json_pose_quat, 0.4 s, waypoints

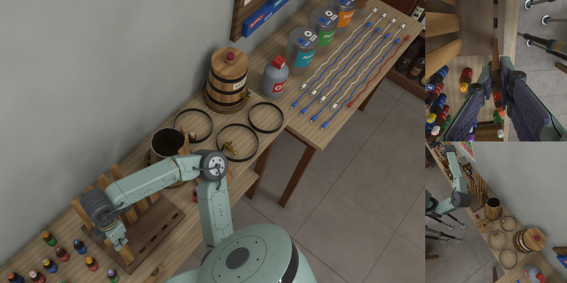R 415 273 198, -11 -7 -99, -85 -51 13, 10. Base. Camera -23 193 1496, 46 -21 -86, -33 -94 6
{"arm": {"position": [0.415, 0.273, 0.198], "rotation": [0.057, 0.867, -0.493, -0.033], "gripper": 0.010}, "base": [0.000, 0.000, 0.000]}

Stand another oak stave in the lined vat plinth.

{"arm": {"position": [0.483, 0.171, 0.213], "rotation": [0.061, 0.951, -0.303, -0.011], "gripper": 0.000}}
